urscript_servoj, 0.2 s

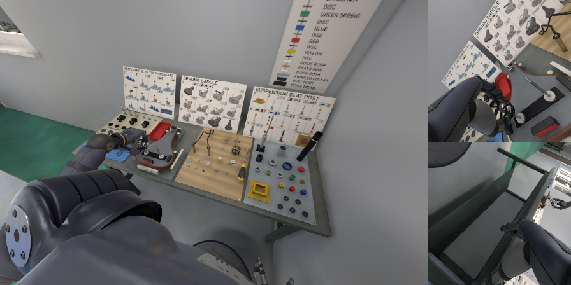R joints -50 12 -5 100 125 -31 135, 229 -164 702, 95 -2 -30, -5 98 -22, 96, tips 15 -12 123, 21 106 124, 4 106 125, -13 107 122, -28 104 102. L joints -45 35 50 118 48 -49 -5, 322 583 914, 17 23 -96, -95 -21 -22, 33, tips 15 -21 124, 23 -67 125, 6 -70 125, -10 -43 56, -22 -42 51. Torso joints 739. Head 32 49. Camera 117 41 1447, 56 35 -75, 52 -85 0
servoj([-0.8740, 0.2086, -0.0880, 1.7412, 2.1835, -0.5425, 2.3531]) # right
rq_move(0) # right
set_thumb([0.015, -0.012, 0.123]) # right
set_index([0.021, 0.106, 0.124]) # right
set_middle([0.004, 0.106, 0.125]) # right
set_ring([-0.013, 0.107, 0.122]) # right
set_little([-0.028, 0.104, 0.102]) # right
servoj([-0.7783, 0.6119, 0.8801, 2.0622, 0.8306, -0.8560, -0.0894]) # left
rq_move(168) # left
set_thumb([0.015, -0.021, 0.124]) # left
set_index([0.023, -0.067, 0.125]) # left
set_middle([0.006, -0.070, 0.125]) # left
set_ring([-0.010, -0.043, 0.056]) # left
set_little([-0.022, -0.042, 0.051]) # left
set_torso([0.739])
set_head([0.5509, 0.8494])

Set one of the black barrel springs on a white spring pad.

servoj([-0.7694, 0.5944, 0.8468, 2.0391, 0.8121, -0.8216, -0.1049]) # left
rq_move(208) # left
set_thumb([0.016, -0.035, 0.122]) # left
set_index([0.023, -0.061, 0.123]) # left
set_middle([0.006, -0.060, 0.122]) # left
set_ring([-0.010, -0.044, 0.056]) # left
set_little([-0.021, -0.041, 0.052]) # left
